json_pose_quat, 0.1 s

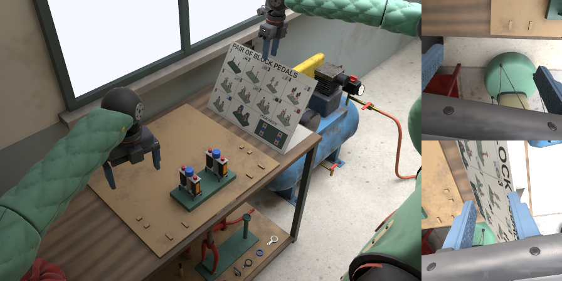R 819 -569 300, 1 10 -99, -7 -99 -10, 40. L 696 171 326, 2 -1 -100, -26 -97 0, 110. Camera 86 550 1050, 51 -55 -66, -74 -67 -1
{"right": {"position": [0.819, -0.569, 0.300], "rotation": [0.051, -0.998, 0.034, -0.001], "gripper": 0.040}, "left": {"position": [0.696, 0.171, 0.326], "rotation": [0.002, 0.991, -0.131, 0.008], "gripper": 0.110}}

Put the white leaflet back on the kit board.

{"right": {"position": [0.825, -0.596, 0.296], "rotation": [0.051, -0.998, 0.033, -0.001]}}
